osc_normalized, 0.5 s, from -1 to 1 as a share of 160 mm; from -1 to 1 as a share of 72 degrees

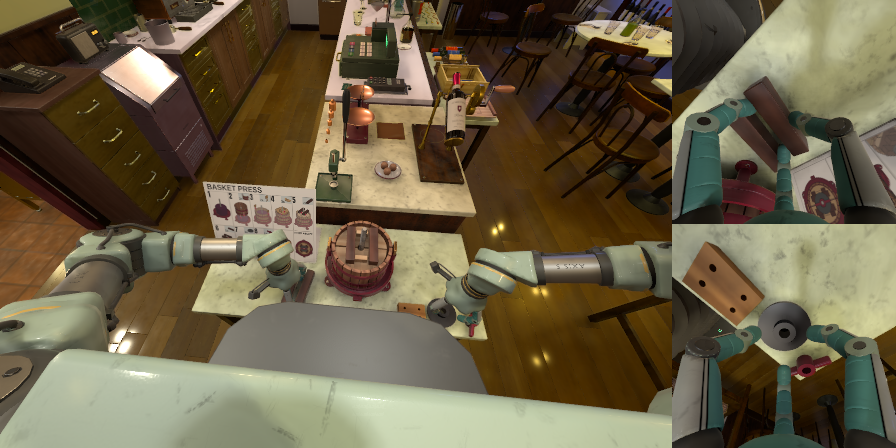R 328 -283 714, 0 0 -100, 31 -95 0, 59, tips 0 -37 146, 33 19 146, -32 19 146. L 354 174 679, 0 0 -100, 16 99 0, 51, tips 0 14 146, 37 -22 147, -37 -22 147. Base. Head 5 54. Camera 98 6 1388, 58 6 -81, 9 -100 0

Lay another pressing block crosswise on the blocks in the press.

[0.000, 0.000, 0.000, 0.000, 0.000, 0.000, 0.17, 0.000, 0.000, 0.000, 0.000, 0.000, 0.000, 0.000, 0.000, 0.000, 0.002, 0.000, 0.351, 0.000, 0.000, 0.000, 0.49, 0.000, 0.000, 0.000, 0.000, 0.000, 0.000, 0.000, 0.000, 0.000, 0.000, 0.000, 0.000, 0.000, 0.000]
